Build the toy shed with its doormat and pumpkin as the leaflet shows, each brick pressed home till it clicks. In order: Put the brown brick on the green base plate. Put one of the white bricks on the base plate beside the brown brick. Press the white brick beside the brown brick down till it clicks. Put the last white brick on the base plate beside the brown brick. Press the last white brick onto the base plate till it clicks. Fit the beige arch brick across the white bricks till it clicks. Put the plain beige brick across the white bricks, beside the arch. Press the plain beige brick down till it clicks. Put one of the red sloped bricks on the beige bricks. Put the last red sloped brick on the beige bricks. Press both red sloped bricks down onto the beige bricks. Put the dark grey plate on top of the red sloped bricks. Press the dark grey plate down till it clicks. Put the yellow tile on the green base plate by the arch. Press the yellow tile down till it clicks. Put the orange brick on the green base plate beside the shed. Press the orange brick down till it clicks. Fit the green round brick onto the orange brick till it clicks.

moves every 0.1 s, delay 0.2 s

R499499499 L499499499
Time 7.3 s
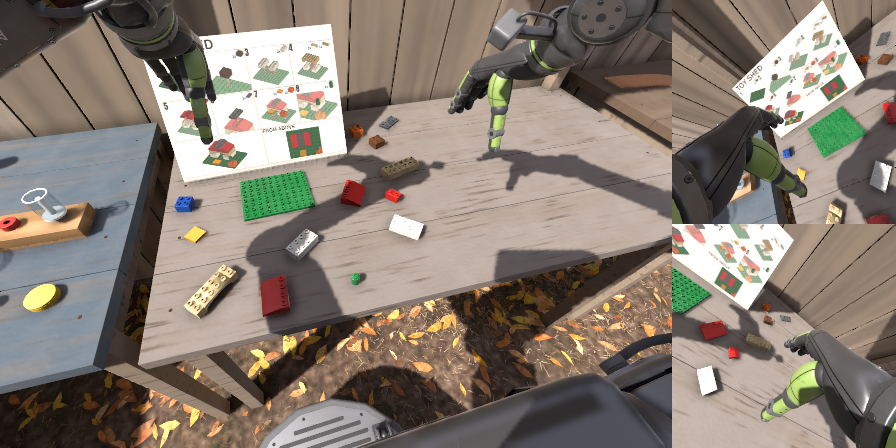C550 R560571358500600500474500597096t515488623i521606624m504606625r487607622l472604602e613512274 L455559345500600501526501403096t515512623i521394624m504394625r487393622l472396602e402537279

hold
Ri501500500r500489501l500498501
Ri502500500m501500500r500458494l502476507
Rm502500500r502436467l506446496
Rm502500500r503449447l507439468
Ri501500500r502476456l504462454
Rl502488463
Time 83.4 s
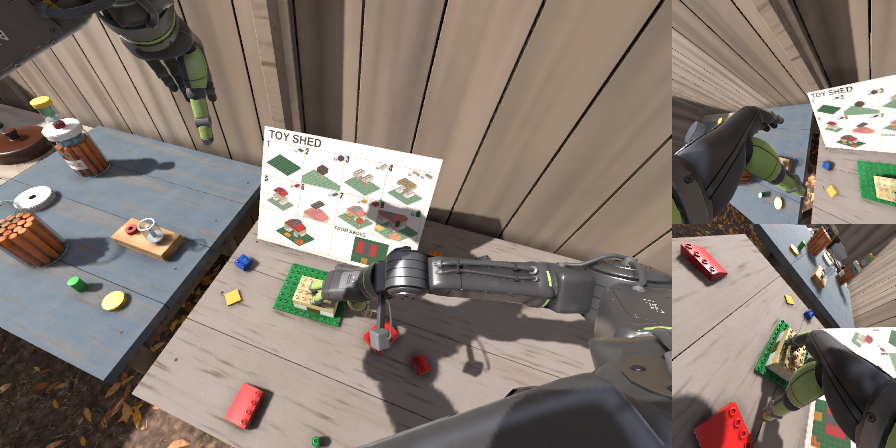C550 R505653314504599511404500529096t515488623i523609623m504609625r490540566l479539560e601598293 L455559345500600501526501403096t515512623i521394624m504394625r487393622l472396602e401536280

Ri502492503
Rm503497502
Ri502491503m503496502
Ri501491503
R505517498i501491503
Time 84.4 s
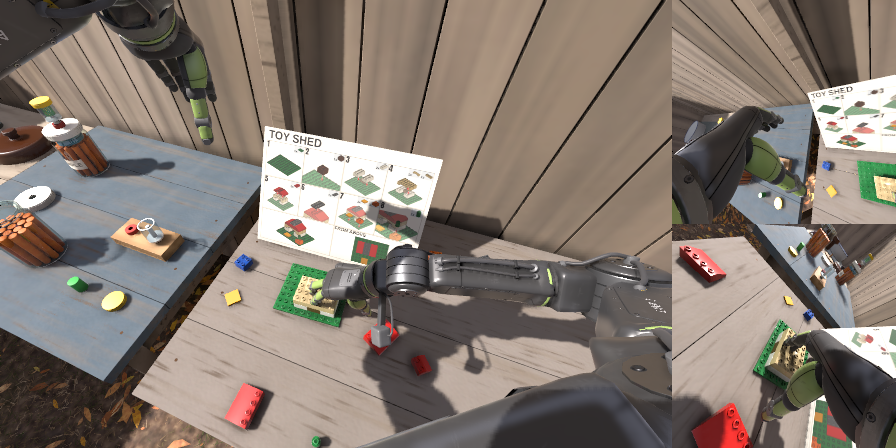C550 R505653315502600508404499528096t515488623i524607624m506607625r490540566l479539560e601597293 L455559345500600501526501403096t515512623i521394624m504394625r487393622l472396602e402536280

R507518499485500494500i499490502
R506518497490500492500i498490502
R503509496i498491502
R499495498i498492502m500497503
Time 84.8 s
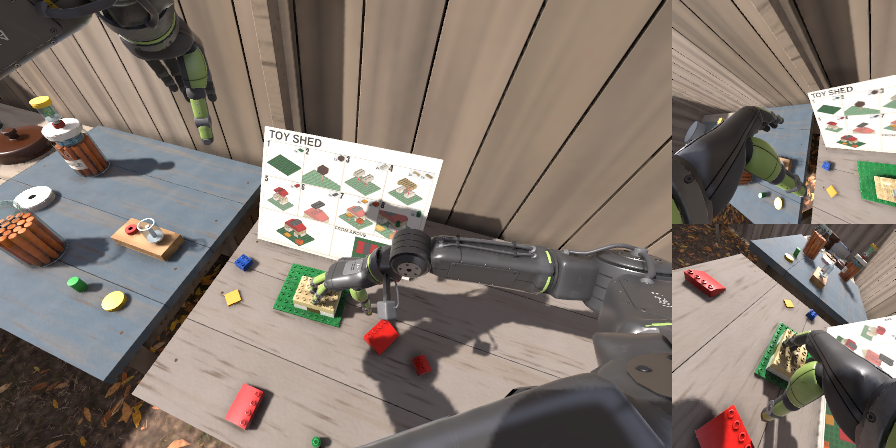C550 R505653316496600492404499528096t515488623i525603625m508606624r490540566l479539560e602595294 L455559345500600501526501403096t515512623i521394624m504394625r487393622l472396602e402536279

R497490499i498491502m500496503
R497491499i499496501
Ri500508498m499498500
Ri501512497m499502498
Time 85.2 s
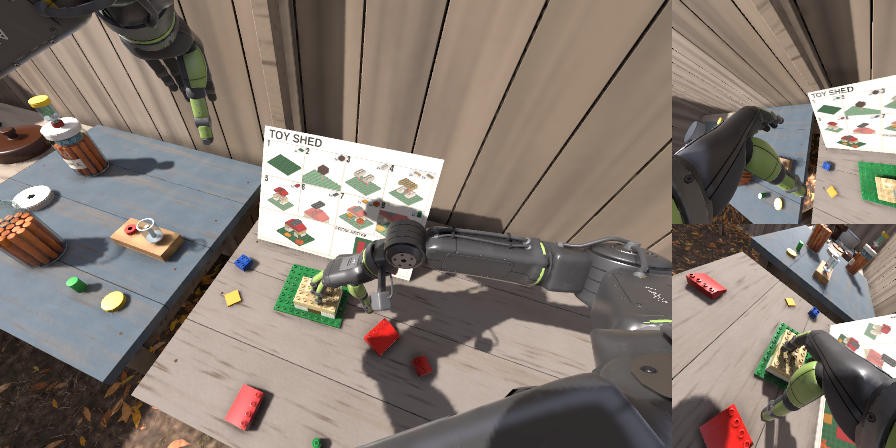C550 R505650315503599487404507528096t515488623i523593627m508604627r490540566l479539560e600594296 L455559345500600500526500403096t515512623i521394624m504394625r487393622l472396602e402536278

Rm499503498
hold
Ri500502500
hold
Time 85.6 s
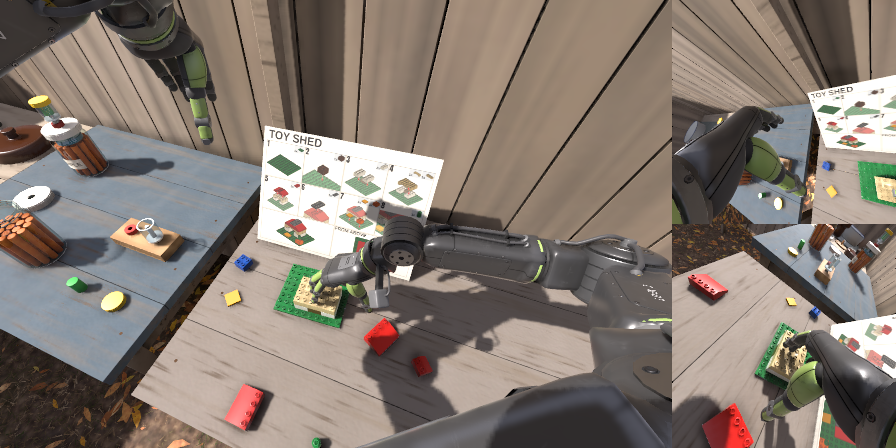C550 R505650315504599487404508528096t515488623i524605624m507605626r490540566l479539560e599594297 L455559345500600500526500403096t515512623i521394624m504394625r487393622l472396602e402536279

hold
hold
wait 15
R500489498507500502500t500507502i500493502m500495500
R501481497513499505500i500493502
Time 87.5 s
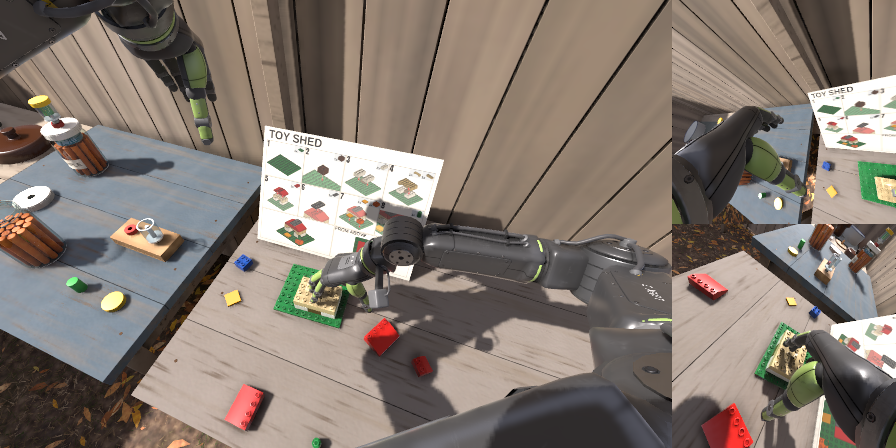C550 R505650315504599487404508528096t515488623i524606624m507606625r490540566l479539560e599594297 L455559345500600500526500403096t515512623i521394624m504394625r487393622l472396602e402536278

R504483495510494504500i500495501
R507491493504489501500t500503501i500499500m499500500
R510498493501485500500t500509502i500497501m500497501r500500499l500501498
R513503492500482500500t500503500i500499500m500498500r499500500l500501500
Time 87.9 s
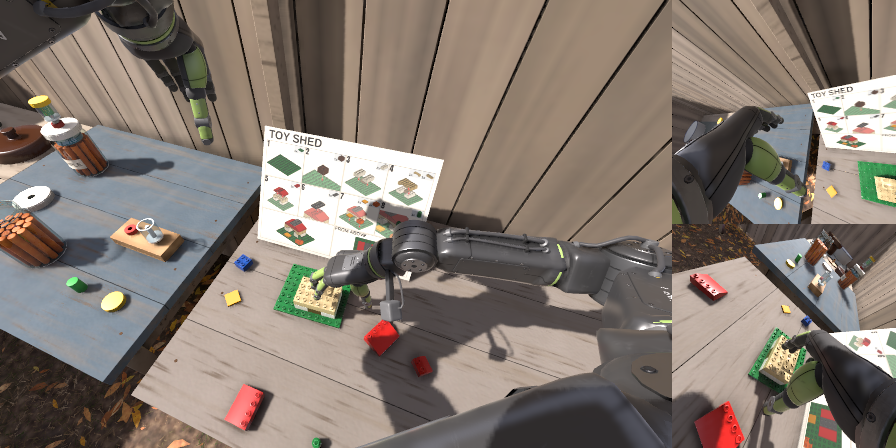C550 R506644314500600500402500520091t515494625i524599626m506602625r490540566l479539560e604590295 L455559345500600500526500403096t515512623i521394624m504394625r487393622l472396602e402536279

R514505491500482500500t500509501i500496501m500494500r500500498l500500498
R515505490500482500500t501515501i499493501m500491500r500500497l500500497
R514505490500481500500t500494499i500502499m500501500r500500501l500500501
R514506490500481500500r500500502
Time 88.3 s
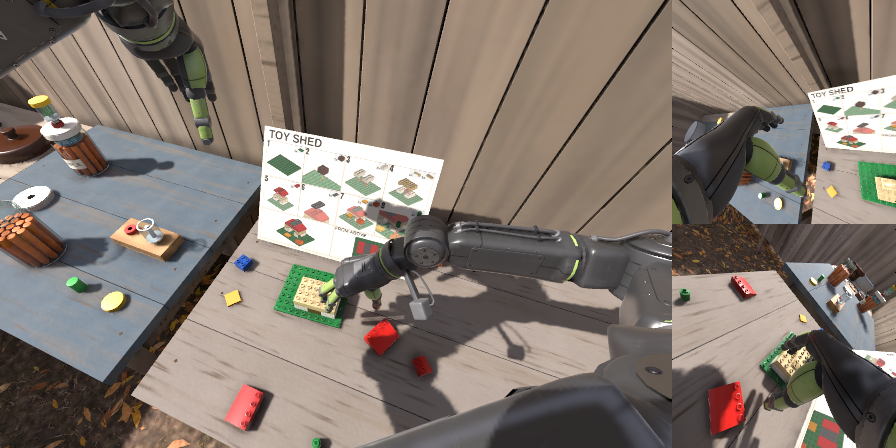C550 R512645311500600500400500497080t515502626i524597627m506597626r490540565l478539558e607587294 L455559345500600500526500403096t515512623i521394624m504394625r487393622l472396602e402536278

R514507490500481500500l500500502
R514506490500481500500l501500501
R514506491500482500500
R514507491500482500500
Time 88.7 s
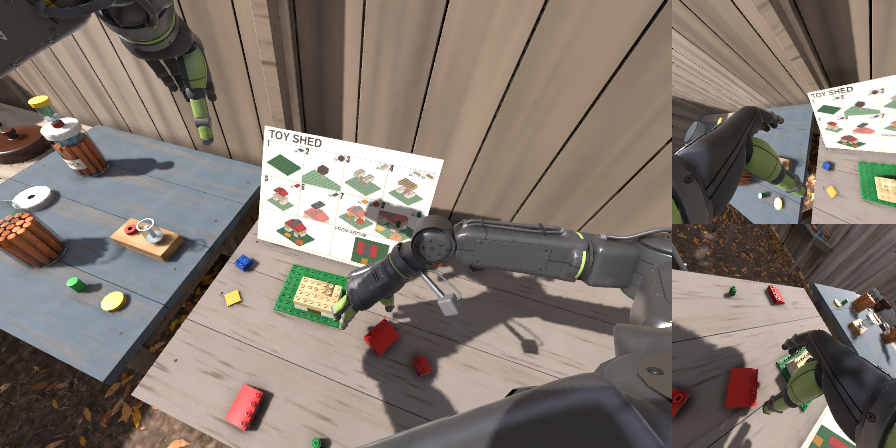C550 R519649306500600500406500465089t515495625i524599625m506599626r490540566l478539559e609585293 L455559345500600500526500403096t515512623i521394624m504394625r487393622l472396602e402536279

R514507491500481500500e499498503
R513506491500482500500
R511504493500486499500
R507502494500490499500
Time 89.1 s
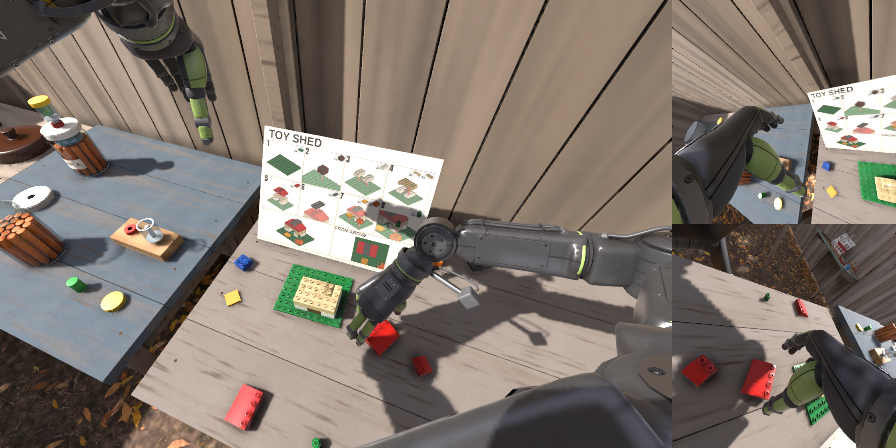C550 R525652303499600500419499441090t515494625i524599625m506599626r490540566l479539560e609584293 L455559345500600500526500403096t515512623i521394624m504394625r487393622l472396602e402536279

R503500497500494500500
hold
R499500499
R499500499
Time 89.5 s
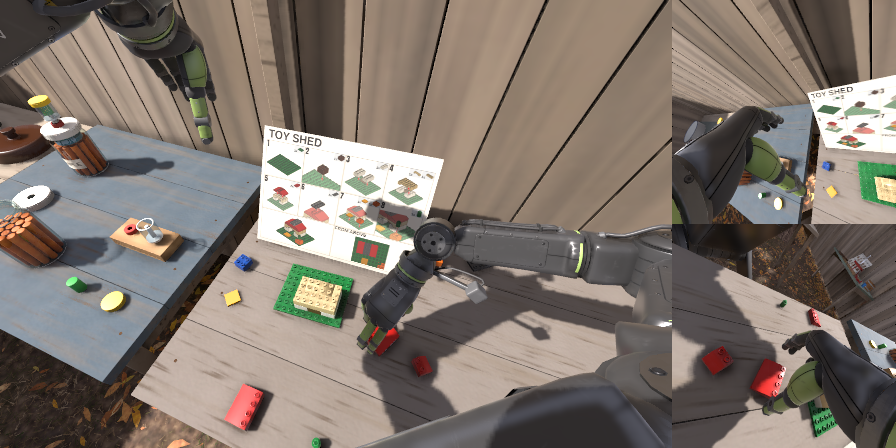C550 R527653301500600499426499433090t515494625i524599625m506599626r490540566l479539560e609584293 L455559345500600500526500403096t515512623i521394624m504394625r487393622l472396602e402536279

hold
hold
R498509500t500503500i500495500m500496500
R497518501501501500500
R498520501t500503500i500495500m500496500
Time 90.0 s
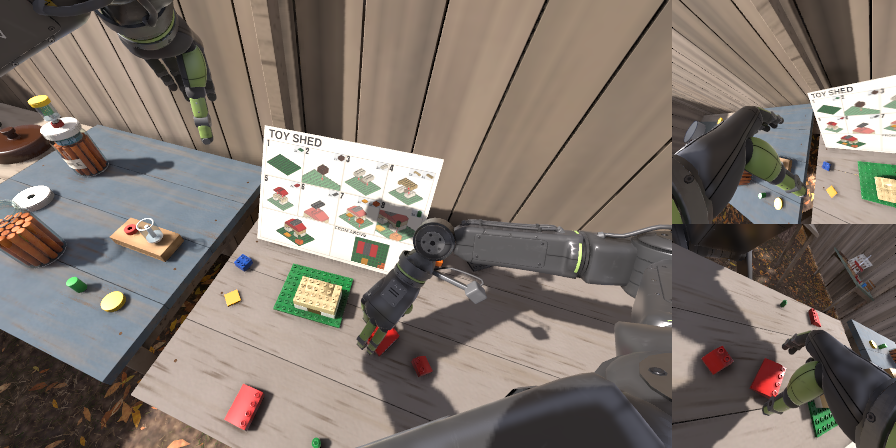C550 R527653302500600500426500433090t515494625i524599625m506599626r490540566l479539560e608585293 L455559345500600500526500403096t515512623i521394624m504394625r487393622l472396602e402536279

R499517500t500503500i500496500m500496500
R499512499500500500500i500495500m500496500
R499506498t500503500i500495500m500496500
Ri500495500m500495500
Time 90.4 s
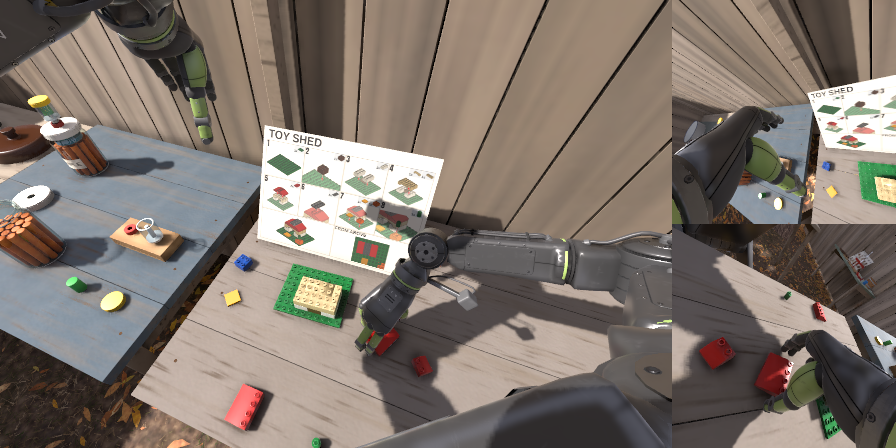C550 R526661302500600500425500434081t515498625i524593625m506595626r490540566l479539560e607588293 L455559345500600500526500403096t515512623i521394624m504394625r487393622l472396602e402536278

Rt500502500i500495500m500495500
Rt500502500i500495500m500495500
R500499500i500495500m500495500
Rt500502500i500495500m500495500
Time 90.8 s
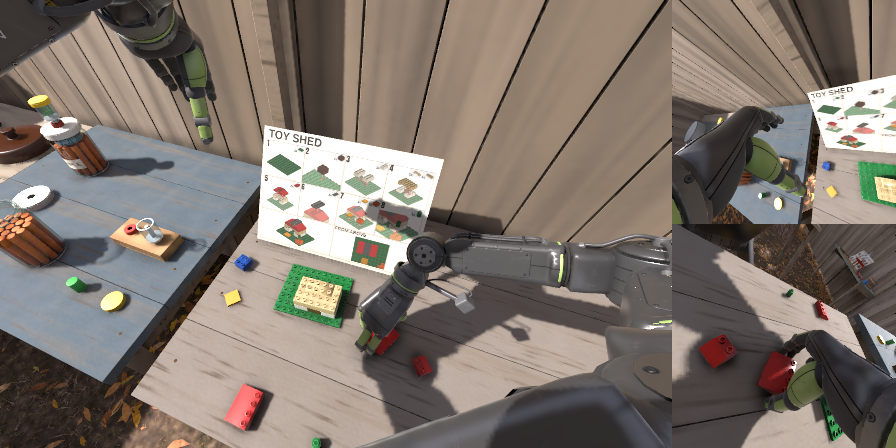C550 R526663302500600500425500434071t515501625i524586625m506589626r490540566l479539560e606589293 L455559345500600500526500403096t515512623i521394624m504394625r487393622l472396602e402536279

Ri500495500m500495500
Rt500502500i500495500m500495500
R499498499i500499500m500494500
R499494499t500497500i500501500m500494500
